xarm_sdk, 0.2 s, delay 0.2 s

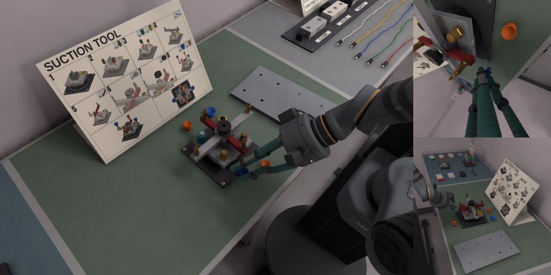R 265 -304 89, 54 -47 -70, -52 46 -72, 25. Camera 550 -136 675, -41 -41 -82, -71 70 0
arm.set_servo_cartesian([265.4, -303.6, 88.6, -134.0, 0.0, -131.2])
arm.set_gripper_position(165)

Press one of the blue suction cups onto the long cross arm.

arm.set_servo_cartesian([274.2, -322.4, 173.2, -134.0, 0.3, -131.9])
arm.set_gripper_position(0)
